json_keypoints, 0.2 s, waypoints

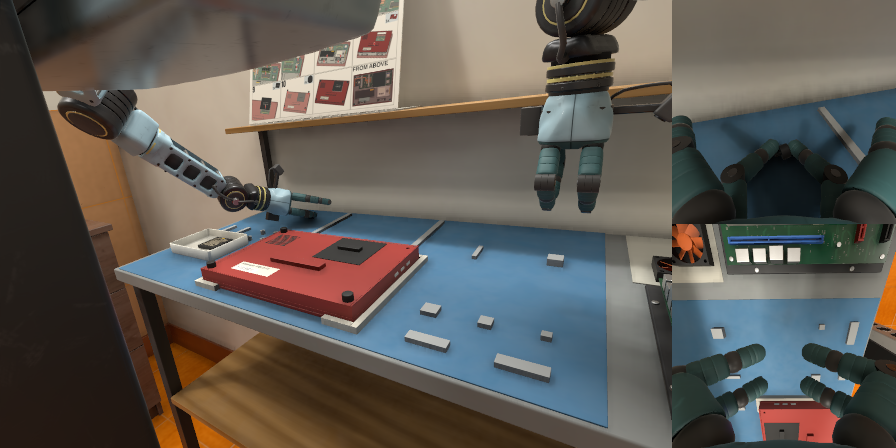R 369 -226 929, 0 0 -100, -100 0 0, 30, tips 19 -23 109, 19 23 109, -19 23 109, -19 -23 109. L 599 364 836, 87 -32 -37, -31 -95 6, 112, tips 19 92 115, 19 -92 115, -19 -13 132, -19 12 131. Base. Camera -114 -250 1073, 76 57 -30, 57 -81 -11
{"right": {"points": [368.9, -226.5, 1049.4, 394.3, -226.0, 929.5, 344.4, -226.1, 929.3], "thumb": [18.6, -23.1, 108.6], "index": [18.6, 23.0, 108.8], "middle": [-18.6, 23.2, 108.5], "ring": [-18.6, -23.5, 108.9]}, "left": {"points": [494.2, 401.8, 880.3, 578.2, 301.6, 839.9, 619.6, 426.4, 831.4], "thumb": [18.5, 92.0, 115.0], "index": [18.6, -91.8, 115.1], "middle": [-18.6, -13.1, 131.5], "ring": [-18.6, 12.3, 130.6]}, "base": [0.0, 0.0, 0.000]}

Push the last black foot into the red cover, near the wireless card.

{"right": {"points": [369.3, -226.7, 1049.3, 394.7, -226.2, 929.4, 344.8, -226.2, 929.2], "thumb": [18.6, -22.4, 108.1], "index": [18.6, 23.3, 108.4], "middle": [-18.6, 23.0, 108.4], "ring": [-18.6, -23.6, 108.4]}, "left": {"points": [483.0, 424.7, 881.3, 549.9, 312.5, 840.4, 610.2, 429.2, 831.0], "thumb": [18.5, 91.8, 115.1], "index": [18.6, -91.9, 114.9], "middle": [-18.6, -9.9, 130.5], "ring": [-18.6, 9.0, 129.4]}, "base": [-0.1, 0.0, 0.000]}
